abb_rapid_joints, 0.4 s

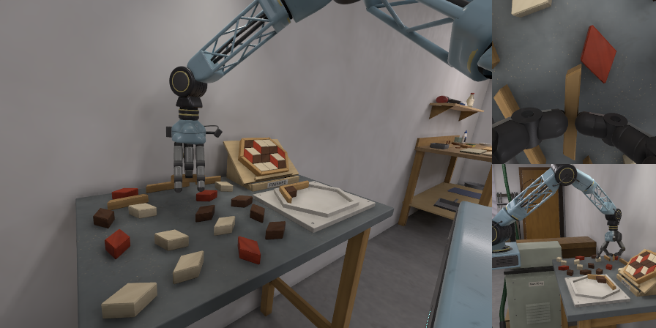R joints 29 48 41 92 -38 54 -125, 791 -20 75, 1 -1 -100, -87 49 -1, 6, tips 0 -18 158, 30 105 172, 0 11 160, -30 102 173. Torso joints 506. Base. Camera 183 343 295, 68 -69 -24, -70 -71 7
MoveAbsJ [28.8,48.4,41.3,91.9,-38.3,53.8,-124.7], vmax, fine, tool0;
g_MoveTo 6.0;
Set_thumb [0.0,-18.1,158.3];
Set_index [30.3,105.0,171.6];
Set_middle [0.0,11.2,160.5];
Set_ring [-30.3,102.3,173.1];
Set_torso [506.2];
Set_base [0.0,0.0,0.0];

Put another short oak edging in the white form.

MoveAbsJ [30.9,40.9,35.6,101.8,-31.4,47.1,-101.3], vmax, fine, tool0;
g_MoveTo 0.0;
Set_thumb [0.0,-13.6,155.7];
Set_index [30.3,96.5,175.7];
Set_middle [0.0,4.2,156.4];
Set_ring [-30.3,94.6,176.6];
